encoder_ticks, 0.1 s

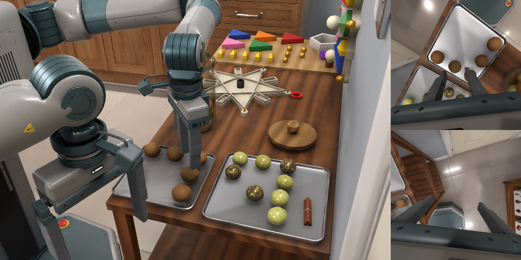R joints 102 41 -86 100 101 -100 76, 605 -221 166, 0 0 -100, -27 -96 0, 128. L joints 96 31 -91 106 96 -90 -57, 575 114 76, -1 0 -100, -74 67 1, 52. Torso joints 578. Base. Camera 925 -511 636, -39 73 -56, 90 44 -5
3205,2509,1067,3185,3192,915,2918,128,3139,2398,1010,3250,3135,1019,1400,52,578,0,0,2048

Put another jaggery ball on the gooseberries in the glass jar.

3205,2509,1067,3184,3192,915,2918,128,3109,2399,997,3256,3096,1044,1404,52,578,0,0,2048
